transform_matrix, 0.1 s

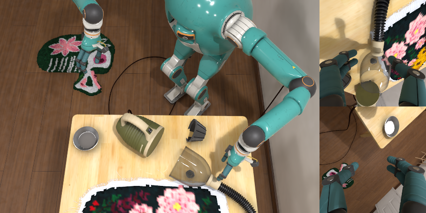R 577 -111 231, 37 10 -92, 91 16 38, 66, tips 0 -42 146, 12 41 146, -12 41 146. L 482 551 125, 36 -4 -93, 89 30 33, 71, tips 0 45 145, 12 -44 147, -12 -43 146. Camera 878 610 1354, -30 -31 -90, -72 70 0
right matrix: -0.189 0.909 0.372 0.577 0.982 0.165 0.097 -0.111 0.027 0.383 -0.923 0.231; gripper: 0.066; thumb: 0.000 -0.042 0.146; index: 0.012 0.041 0.146; middle: -0.012 0.041 0.146
left matrix: -0.270 0.895 0.356 0.482 0.952 0.302 -0.037 0.551 -0.141 0.329 -0.934 0.125; gripper: 0.071; thumb: 0.000 0.045 0.145; index: 0.012 -0.044 0.147; middle: -0.012 -0.043 0.146

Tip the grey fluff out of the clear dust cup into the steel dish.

right matrix: -0.189 0.909 0.371 0.577 0.982 0.164 0.097 -0.111 0.027 0.383 -0.923 0.231; thumb: 0.000 -0.043 0.145; index: 0.012 0.040 0.146
left matrix: -0.270 0.893 0.360 0.505 0.953 0.301 -0.034 0.555 -0.138 0.334 -0.932 0.104; gripper: 0.072; middle: -0.012 -0.044 0.147
